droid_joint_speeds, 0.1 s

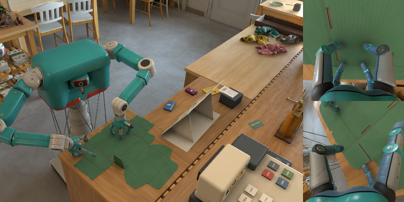R joints 49 66 -52 105 -67 64 -64, 414 -200 836, -12 66 -74, 13 -73 -67, 65, tips 0 -38 118, 96 0 109, 0 40 119, -95 0 109. L joints 94 27 -92 89 -86 71 45, 441 30 815, 0 1 -100, 82 -57 0, 62, tips 0 38 123, 38 0 123, 0 -38 123, -38 0 123. Torso joints 373. Base. Camera 1348 -644 1973, -55 55 -63, 68 73 5

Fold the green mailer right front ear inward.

[0.04, 0.05, 0.03, 0.09, 0.02, 0.01, 0.10, 0.61, 0.000, 0.000, 0.000, 0.000, 0.000, 0.000, 0.000, 0.000, 0.000, 0.000, 0.000, 0.000, 0.00, 0.00, 0.00, 0.00, 0.00, 0.00, 0.00, 0.50, 0.000, 0.000, 0.000, 0.000, 0.000, 0.000, 0.000, 0.000, 0.000, 0.000, 0.000, 0.000, 0.000, 0.000, 0.000, 0.00]
